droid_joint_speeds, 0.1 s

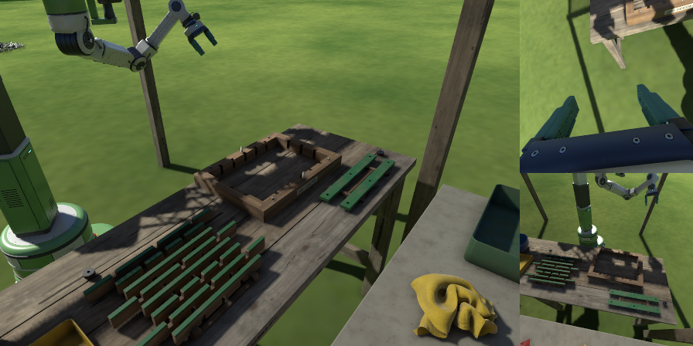R joints -66 61 39 91 -67 -100 -133, 854 237 382, 54 -25 -80, -68 -69 -25, 94. Torso joints 553. Base. Camera 750 -1535 748, 16 83 -53, 98 -21 -2

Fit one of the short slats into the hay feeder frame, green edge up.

[0.61, -0.11, -0.60, -0.23, 0.47, 0.00, 0.52, 0.00, -0.003, 0.000, 0.000, 0.00]
